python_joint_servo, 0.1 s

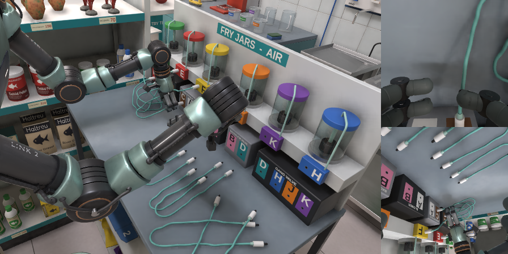R joints 32 -7 96 38 -113 -149, 557 -41 1070, 9 66 -75, -99 14 0, 126, tips 0 -75 146, 12 74 147, -12 74 147. L joints 25 10 86 9 -101 -83, 580 312 910, 17 3 -99, -14 99 0, 23, tips 0 21 130, 12 -19 131, -12 -19 131. Torso joints 779. Base. Camera 295 -604 1516, 32 74 -59, 94 -34 7
right.servo_j([0.562, -0.129, 1.672, 0.666, -1.976, -2.593])
right.gripper.move(0.126)
right.move_thumb(0.000, -0.075, 0.146)
right.move_index(0.012, 0.074, 0.147)
right.move_middle(-0.012, 0.074, 0.147)
left.servo_j([0.441, 0.181, 1.500, 0.148, -1.768, -1.448])
left.gripper.move(0.023)
left.move_thumb(0.000, 0.021, 0.130)
left.move_index(0.012, -0.019, 0.131)
left.move_middle(-0.012, -0.019, 0.131)
torso.move(0.779)
base.move(0.000, 0.000, 0.000)

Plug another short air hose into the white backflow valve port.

right.servo_j([0.561, -0.128, 1.674, 0.668, -1.976, -2.592])
left.servo_j([0.442, 0.180, 1.499, 0.148, -1.769, -1.448])
left.move_thumb(0.000, 0.022, 0.130)
left.move_index(0.012, -0.020, 0.131)
base.move(0.000, 0.000, -0.005)
